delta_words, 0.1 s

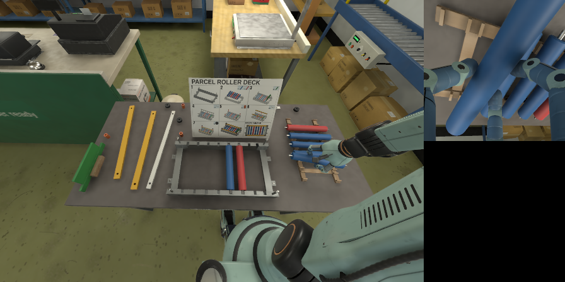R 448 559 235, 5 98 19, 21 -20 96, 38, tips 0 -29 147, 22 14 146, -22 14 146. Base. Head 1 60. Camera 645, 0 87 50, 100 0 0

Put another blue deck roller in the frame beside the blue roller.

R left 45 up 10 near 2 cw 9 tipleft 1 close 14t500505499i498498499m503498499 E499500
